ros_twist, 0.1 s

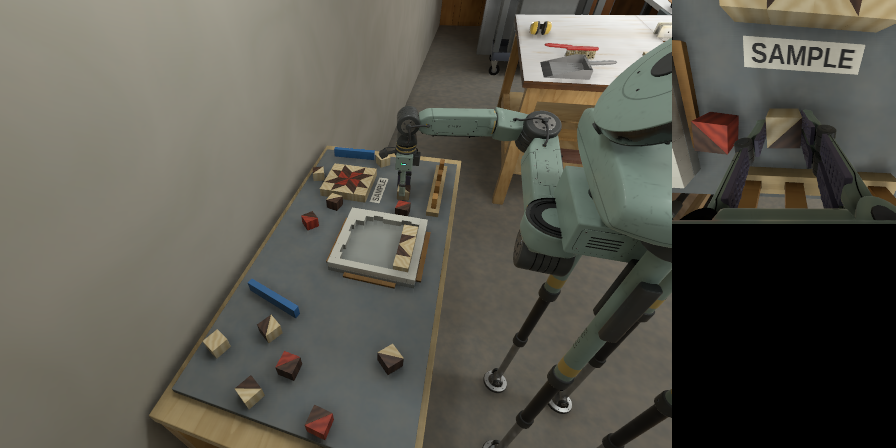R 611 -301 902, 0 0 -100, 6 -100 0, 41. Base. Camera 473 688 1647, 28 -68 -68, -95 -32 -7

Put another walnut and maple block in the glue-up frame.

twist: {linear: {x: -0.001, y: 0.133, z: 0.153}, angular: {x: 0.00, y: 0.00, z: 0.00}}
gripper: {position: 0.033}
cmd_vel: {linear: {x: 0.000, y: 0.000}, angular: {z: 0.00}}
